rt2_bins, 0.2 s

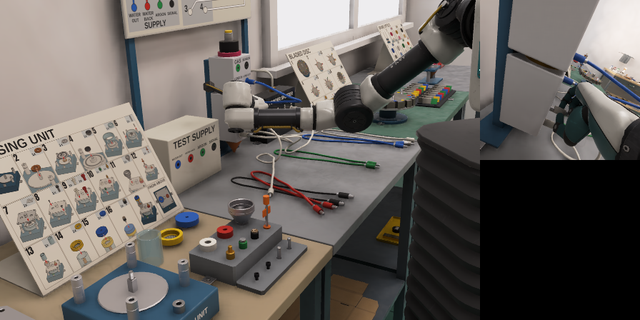R 407 -658 120, -3 -47 -88, -66 -65 37, 1, tips 16 36 105, 18 58 108, 7 45 62, -10 43 56, -22 41 51. Base. Camera 731 825 548, -18 -92 -34, -98 21 -4

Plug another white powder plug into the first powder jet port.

0 128 128 128 128 128 128 255 128 128 128 128 128 128 128 128 128 128 128 128 128 128 128 128 128 128
